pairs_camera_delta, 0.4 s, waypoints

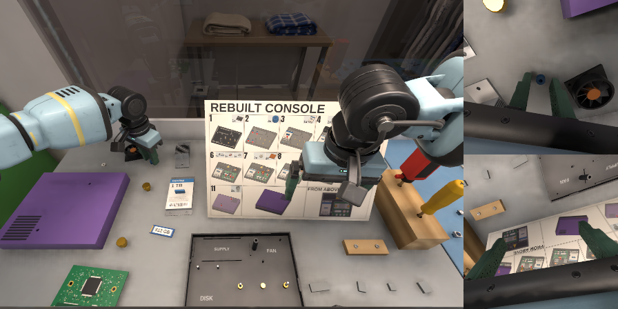R 172 79 405, 1 68 74, -100 -6 6, 110. L -260 13 670, 0 68 74, -86 -37 34, 29. Base. Head 0 47. Camera 523, 0 -68 -74

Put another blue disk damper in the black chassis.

R: position x=+0 y=-1 z=+0 | L: position x=+0 y=+4 z=+4 rotation rx=+0.2 ry=-0.3 rz=-0.3 grip=-29 | base forward=-1 left=+0 turn_left=+0.0
